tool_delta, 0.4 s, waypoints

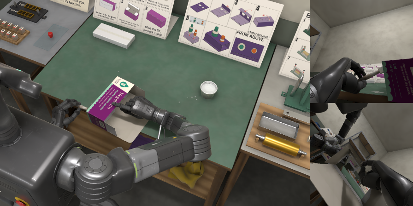R -105 1125 795, -67 54 51, -62 -78 1, 0, tips 32 78 95, 28 109 121, 5 40 64, -10 38 59, -22 37 54. L -306 1132 807, 67 18 72, 25 86 -45, 9, tips 15 -35 124, 24 -58 125, 6 -59 125, -10 -42 56, -22 -42 51. Base. Camera 1976, 1 81 59, 100 -1 0

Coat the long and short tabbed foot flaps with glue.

R501494503503500499500t500500501i501483504m500500500r500500500l500500500 L506502501500500500491t502488497i499504499m499507497r500501501l501502501 B500500500
